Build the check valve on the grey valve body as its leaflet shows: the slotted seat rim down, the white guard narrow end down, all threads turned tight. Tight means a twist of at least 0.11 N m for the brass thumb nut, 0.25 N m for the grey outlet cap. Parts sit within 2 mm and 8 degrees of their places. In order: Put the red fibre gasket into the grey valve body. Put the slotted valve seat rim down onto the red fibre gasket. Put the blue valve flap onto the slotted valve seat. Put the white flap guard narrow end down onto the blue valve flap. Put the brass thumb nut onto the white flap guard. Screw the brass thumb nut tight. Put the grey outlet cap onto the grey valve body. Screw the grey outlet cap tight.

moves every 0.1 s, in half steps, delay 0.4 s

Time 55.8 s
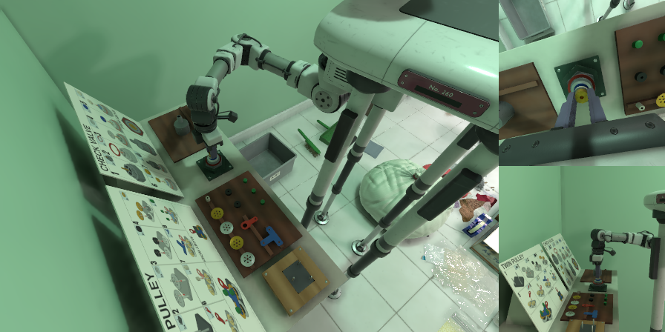C554 R468671388500600500537501407020e495624474

R500500500500606498500
R500500498500608498500
R500500498500608500500e502486498
R500500498500606500500
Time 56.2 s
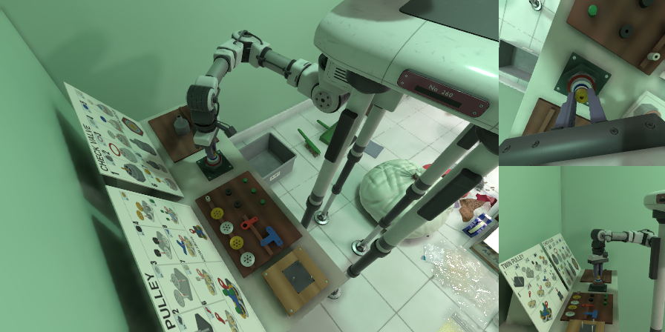C554 R468671388500600500469500405020e496622474

R500500498500606500500
R500500498500608500500
R500500498500608500500
R500500498500606500500
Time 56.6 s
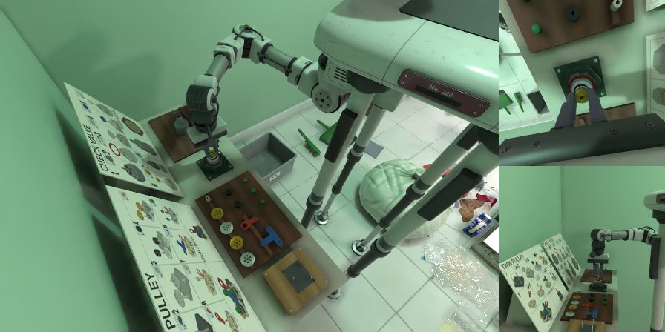C554 R469671388500600501407500464020e496617474

R500500498500606500500e507478503
R500502498500608500500
R500502498500608500500
R500500498498606500500
